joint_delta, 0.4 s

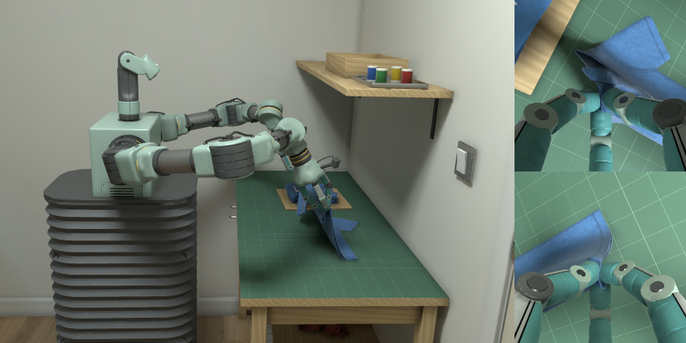R joints 105 40 -97 102 -131 91 6, 608 -197 175, 49 1 -87, -74 -53 -42, 2, tips 0 -8 147, 6 4 148, -9 6 147. L joints 96 35 -83 105 -146 109 6, 593 155 177, 50 2 -87, 77 -47 43, 2, tips 0 11 147, 7 -4 148, -7 -4 147. Torso joints 254. Base. Camera 301 -1573 672, 7 96 -28, 100 -7 3

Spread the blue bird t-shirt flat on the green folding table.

R493521496561477506540532t500526482i468481471m531482474 L489515495560484511538529t500474483i468519470m530517473 B500500500
